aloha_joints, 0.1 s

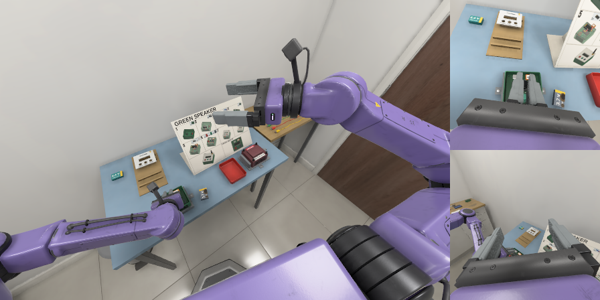R joints 163 86 51 138 106 37 -14, 420 -131 512, 59 78 -21, 81 -57 14, 94. L joints 78 40 73 131 -19 111 71, 459 100 124, 76 8 -64, 11 -99 0, 12. Torso joints 831. Base. Head -19 48. Camera 125 -26 696, 63 -22 -74, -33 -95 0
[1.358, 0.694, 1.276, 2.292, -0.327, 1.940, 1.231, 0.13, 2.850, 1.509, 0.896, 2.410, 1.846, 0.640, -0.238, 1.00, 0.831, 0.000, 0.000, 0.000, -0.332, 0.837]

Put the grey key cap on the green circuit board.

[1.354, 0.450, 1.230, 2.180, -0.391, 2.208, 1.286, 0.00, 2.851, 1.506, 0.897, 2.411, 1.846, 0.637, -0.234, 1.00, 0.831, 0.000, 0.000, 0.000, -0.332, 0.837]
